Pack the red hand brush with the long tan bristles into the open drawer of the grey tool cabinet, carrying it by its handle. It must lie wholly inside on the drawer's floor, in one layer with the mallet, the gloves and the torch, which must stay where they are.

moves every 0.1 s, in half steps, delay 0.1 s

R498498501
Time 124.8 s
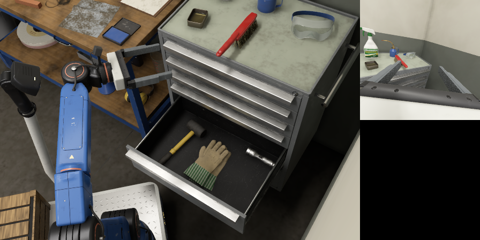C555 R471729471595512530531495405128

R507500512508506505500
R524504530523516511500
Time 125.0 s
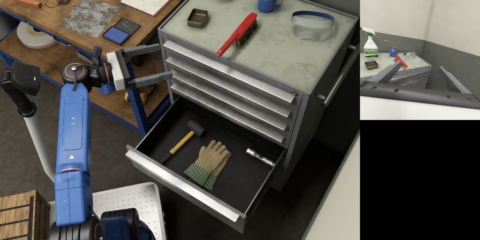C555 R471729471595512530530496405128

R537510548534524517500
R543514554541528519487
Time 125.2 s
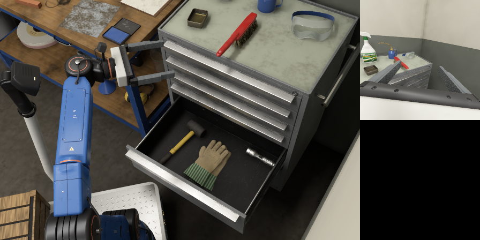C555 R474730475596514525524508403128

R546516556544530520500
R549516557546532521484
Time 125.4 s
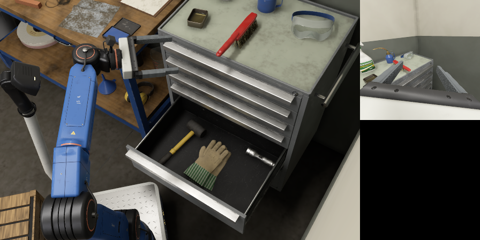C555 R480732481597518517512524404115

R547516557546532521500
R547518557546532520484
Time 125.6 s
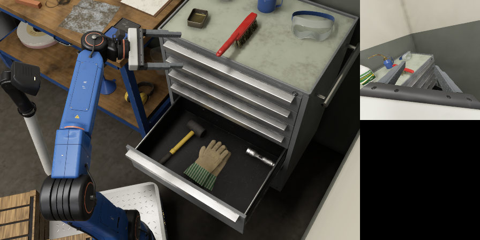C555 R485734487597524509498541409099

R547520557546532520500
R547520557547532519485
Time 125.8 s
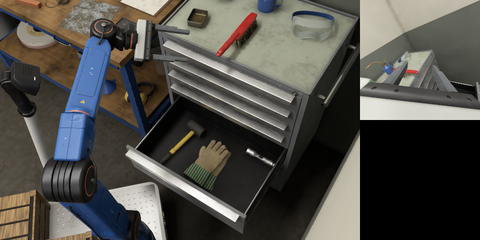C555 R490736493595531502484556418083

R544520556547532517500
R542520557547532517490
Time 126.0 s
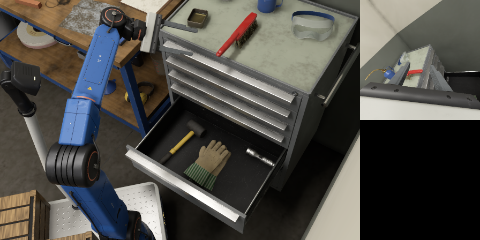C555 R496739499592538497470567432068

R542522555547532517500
R543522552547530517500
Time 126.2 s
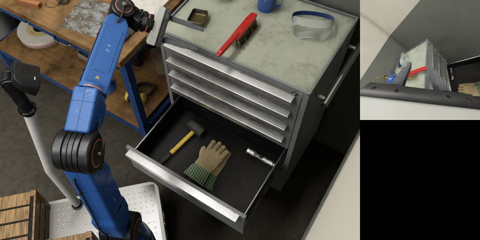C555 R500742505589545493458575449058

R542522551545530518500
R539522549546532520500
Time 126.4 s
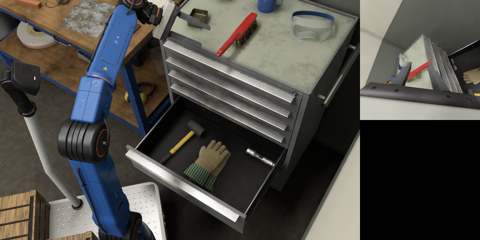C555 R505744511585552492448579468058

R539524548547532519500
R537524542547532517500
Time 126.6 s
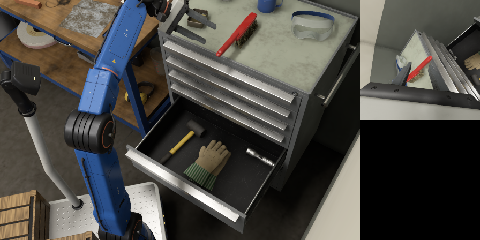C555 R510747517579560491439579489058

R534524534545532518500
R530524529542532516500
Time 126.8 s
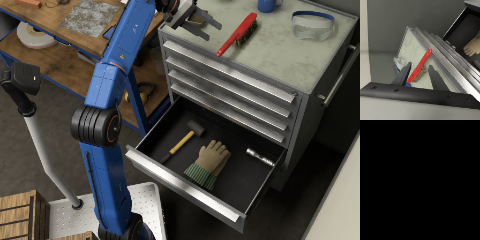C555 R514750521574566493434575510058

R525520521538528516500
R517518513533524514500
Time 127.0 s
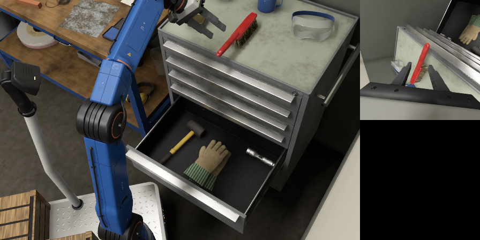C555 R517753524569572495432567529058

R510510503521516510500
R502502499508508505500
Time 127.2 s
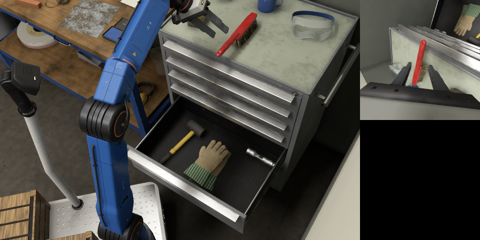C555 R519755525565576497432560542058

R499498498503502501500
hold
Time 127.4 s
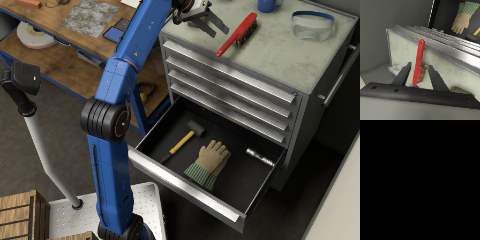C555 R519756525564577497432558544058

hold
R512514491
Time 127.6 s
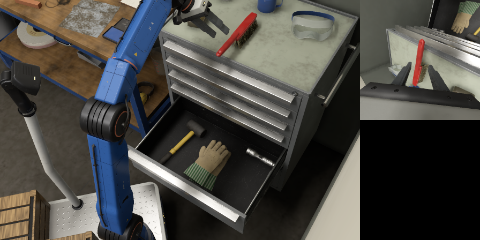C555 R519756525564577498432558544058

R532542482499500498500
R544556480
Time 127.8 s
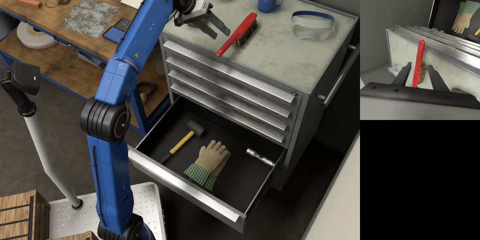C555 R521759524564577497432559544058

R542552487
R533538492
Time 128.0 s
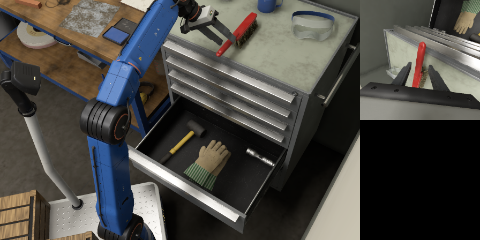C555 R526765522565576497432559544058

R522524496
R512512498
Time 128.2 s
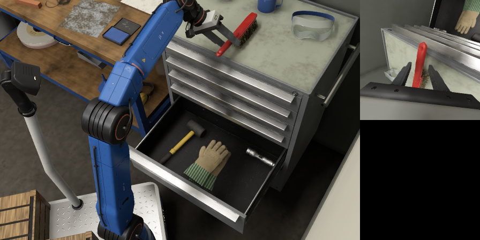C555 R530770522565576497432559544058

R506504498
hold
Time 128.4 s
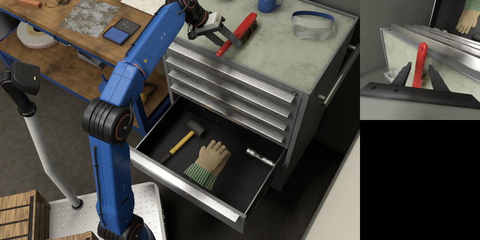C555 R531771522565576497432559544058

hold
R497496499500500500460
R498496501500500500460
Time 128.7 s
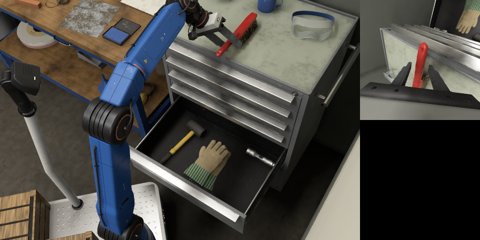C555 R531771522565576497432559544058

R500496500500500500460
R499496498
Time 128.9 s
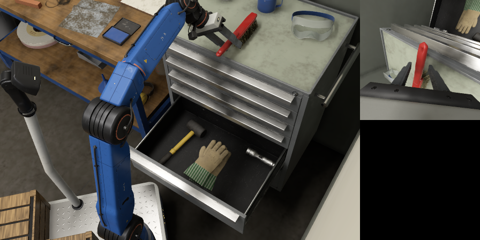C555 R531771522565576497432559544053

R497496497500500500463
R497496499
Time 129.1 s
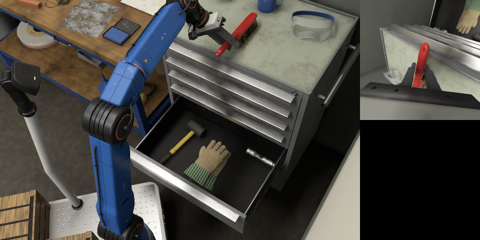C555 R531771522565576497432559544030

hold
hold
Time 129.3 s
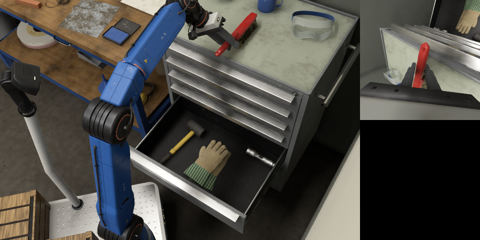C555 R531771522565576497432559544030

R499492498
R499482498
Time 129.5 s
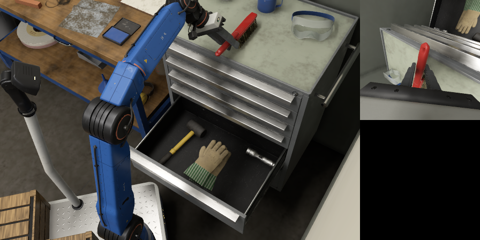C555 R531771522565576497432559544030

R496468495
R489450487
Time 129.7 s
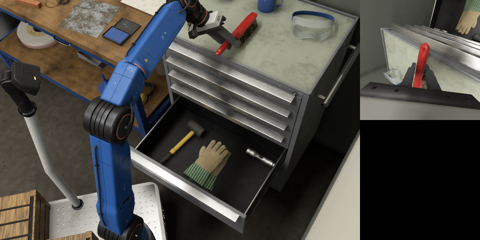C555 R531769522564577497432559543030

R484440480
R488458485503500497500
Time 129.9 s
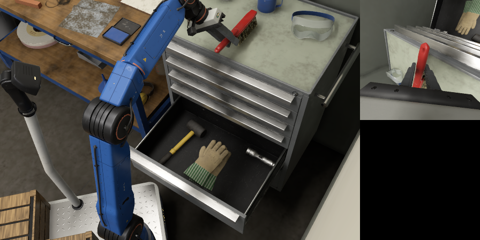C555 R530764520564577497432559543030

R493482494
hold
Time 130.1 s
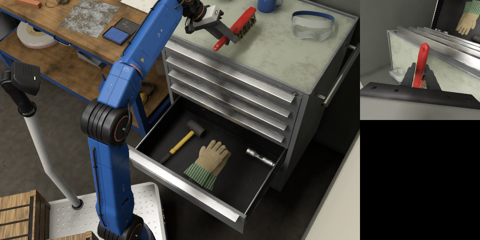C555 R529761519565576497432559544030

hold
hold
hold
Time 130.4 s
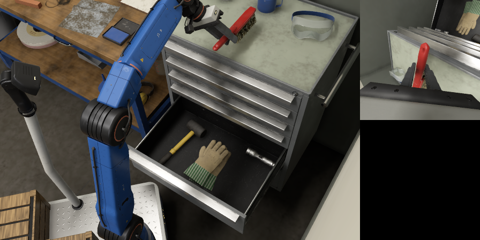C555 R529761519565576497432559544030

R499492498
R499490496
hold
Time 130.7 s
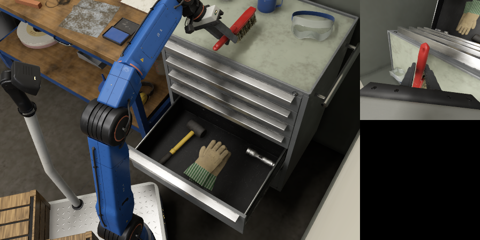C555 R529761519565576497432559544030

hold
hold
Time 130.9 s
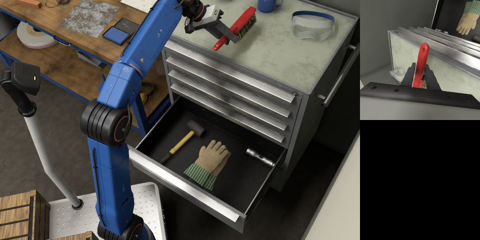C555 R529761519565576497432559544030

R490492478501504497500
R483488455500508496500
R476486434502510495500
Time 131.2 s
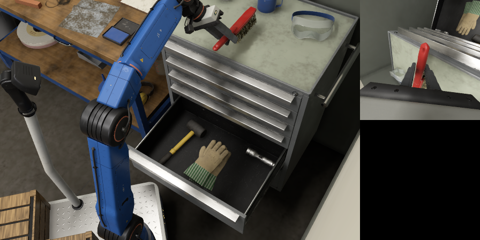C555 R529761517565576496433560545030

R472490423503514497500
R466492408505518496500
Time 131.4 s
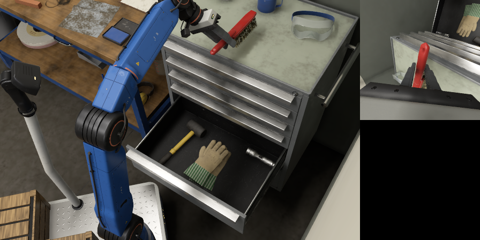C555 R526760511566575494436561547030

R463494399504520494500
R460496391504520494500
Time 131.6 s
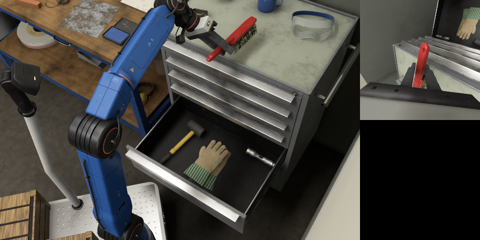C555 R523760501567574491440561552030

R459502389502520495500
R461510389502522495500
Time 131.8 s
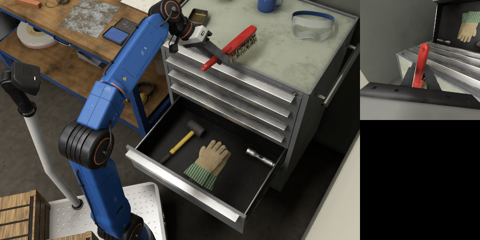C555 R519760490568572487445561557030

R463518392502522495500
R464532396502520495500
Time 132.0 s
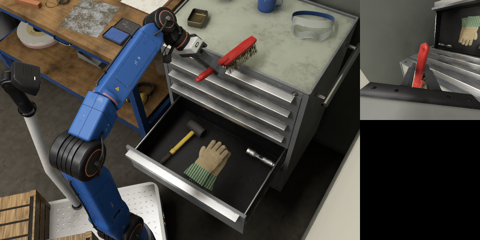C555 R515761478568571482451562562030

R469548403501520497500
R475566413500518500500
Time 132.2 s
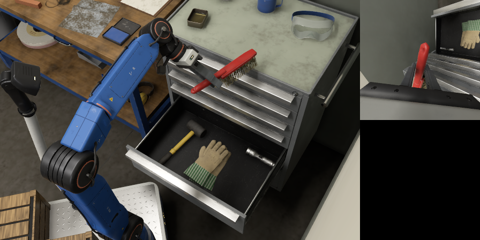C555 R511765467568570478457562566030

R482580428498516501500
R492590443498514501500
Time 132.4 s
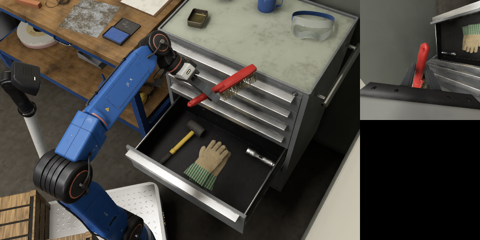C555 R509772457566570473462562569030

R499598458499510503500
R506604470499508503500
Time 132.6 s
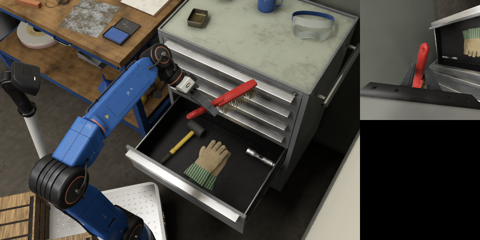C555 R508782451564570469465563570030

R511606477499506503500
R513606484498504501500
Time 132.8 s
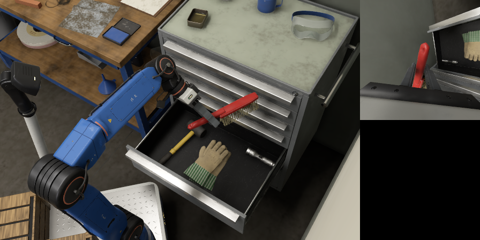C555 R509794447562571467467563570030

R513606489500504500500
R514606491
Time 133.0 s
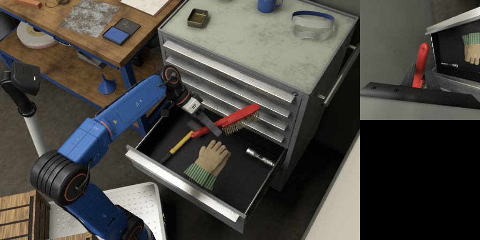C555 R511806445561571465467563570030

R517606494501502502500
R519604493
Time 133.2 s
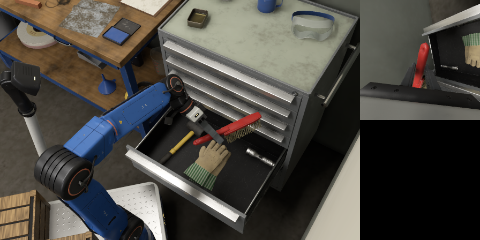C555 R513818444561571464468563571030

R519606495500502500500
R518606496
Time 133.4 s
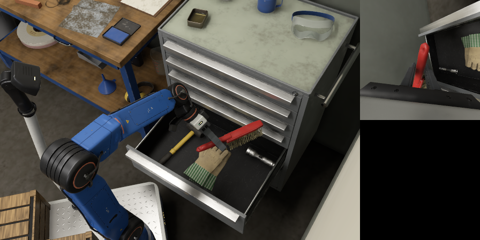C555 R515830444559572463468563571030

R518606498500500500500
R518604498
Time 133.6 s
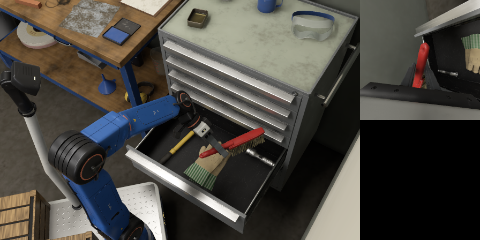C555 R517842443559571463468563571030

R518606498
R516606496501500502500
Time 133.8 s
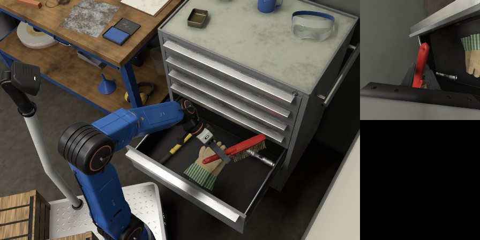C555 R520854443559572463468563570030

R516606496
R514606497
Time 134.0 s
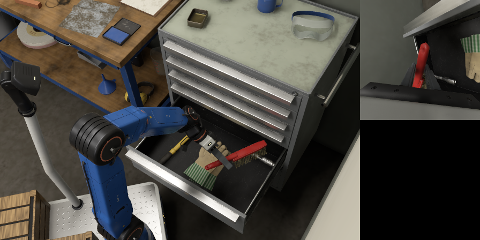C555 R522866443558572462468563570030

R513608495502500499500
R512606498503500501500
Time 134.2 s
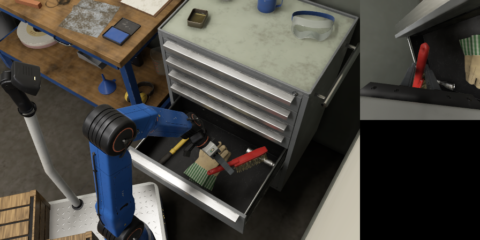C555 R523878442558572462467563570030

R509606497
R506600498503500501500
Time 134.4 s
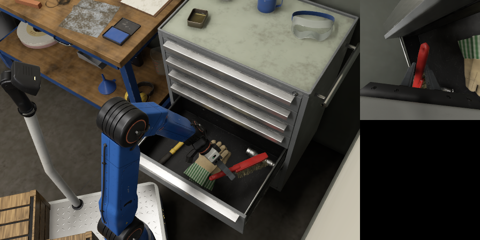C555 R525891442557573463467562571030

R504592499503500501500
R502576499501500502500
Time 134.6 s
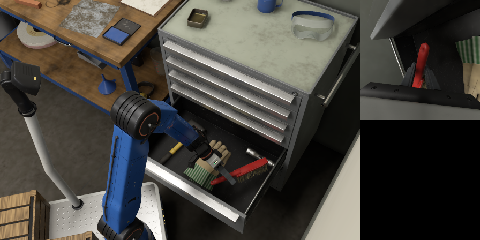C555 R526902442557573463467562571030

R500560500
R498542501502500499500
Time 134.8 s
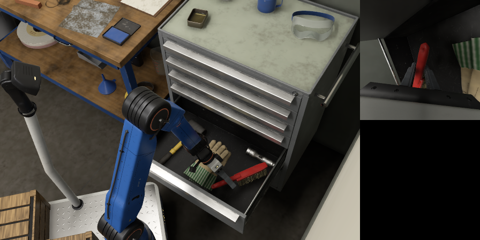C555 R526911442556574463466562571030

R498528501
R498512501
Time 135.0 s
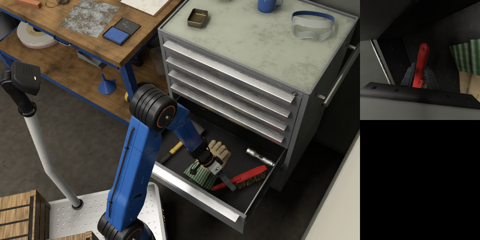C555 R526917442556574463466561571030

R500500500
hold
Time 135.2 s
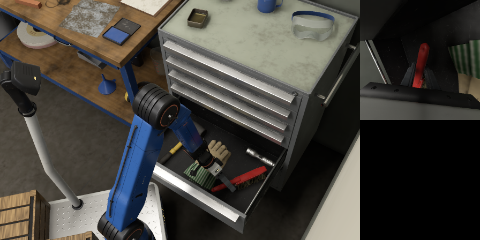C555 R526919442556574463466561571030

hold
hold
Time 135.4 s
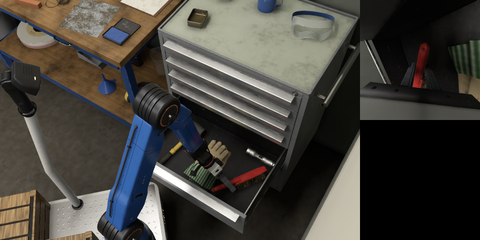C555 R526919442556574463466561571030

hold
R500496500500500500516
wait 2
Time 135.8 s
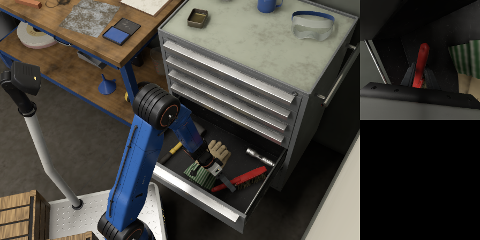C555 R526919442555575463465561571030

hold
hold
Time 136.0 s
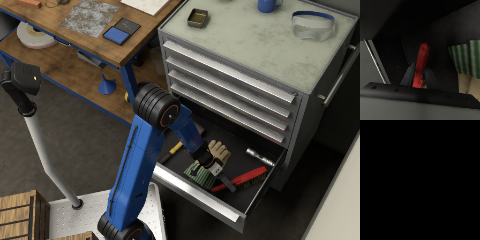C555 R526919442555575463465561571044

hold
R494486502
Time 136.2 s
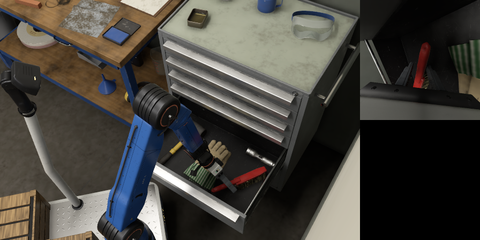C555 R526919442556575463466561571046

R486468509500504500500
R479448518499506503540
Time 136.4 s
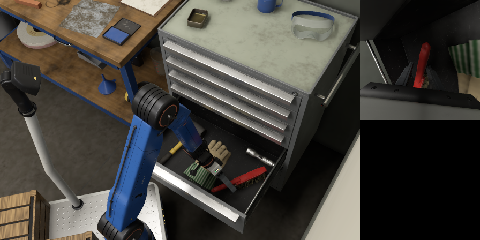C555 R526918442555574463466561571046

R477436525501506502540
R478422527501504502540
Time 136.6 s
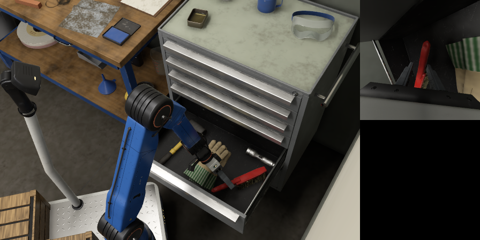C555 R523912445554575461467561572046

R480412522501502502540
R484404514500500500540
